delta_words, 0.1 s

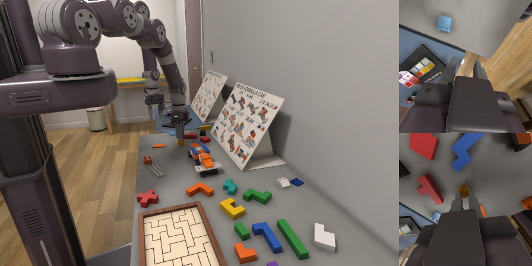R -104 397 988, -1 100 -2, -22 -2 -97, 19. L -246 349 1153, 0 100 0, -91 0 -41, 42. Base. Camera 447, -1 37 93, 100 3 0

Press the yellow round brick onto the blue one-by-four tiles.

R right 2 down 8 away 4 tipaway 1 open 21 L right 1 tipaway 0 B500500500
